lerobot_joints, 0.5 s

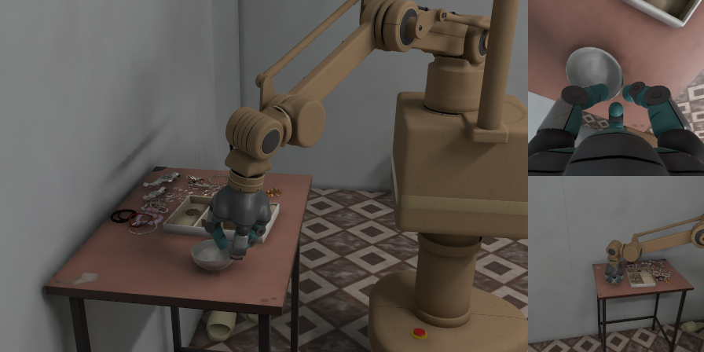R joints -57 79 113 -10 86 -110, 484 637 790, 19 -4 -98, -96 21 -19, 22, tips 0 -22 118, 18 11 117, -18 10 117. Torso joints 71. Camera 282 1538 1290, 15 -92 -37, -99 -16 -1
{"j1.pos": -57.4, "j2.pos": 79.2, "j3.pos": 113.0, "j4.pos": -10.5, "j5.pos": 86.3, "j6.pos": -109.7, "grip.pos": 16, "thumb_x.pos": 0.0, "thumb_y.pos": -21.8, "thumb_z.pos": 118.4, "index_x.pos": 18.4, "index_y.pos": 10.6, "index_z.pos": 116.6, "middle_x.pos": -18.1, "middle_y.pos": 10.5, "middle_z.pos": 116.5, "t1.pos": 71.4}

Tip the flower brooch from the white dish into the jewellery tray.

{"j1.pos": -57.4, "j2.pos": 63.4, "j3.pos": 112.5, "j4.pos": -10.5, "j5.pos": 86.4, "j6.pos": -109.6, "grip.pos": 53, "thumb_x.pos": 0.0, "thumb_y.pos": -45.0, "thumb_z.pos": 120.1, "index_x.pos": 41.3, "index_y.pos": 23.5, "index_z.pos": 119.8, "middle_x.pos": -40.8, "middle_y.pos": 23.2, "middle_z.pos": 119.8, "t1.pos": 71.4}
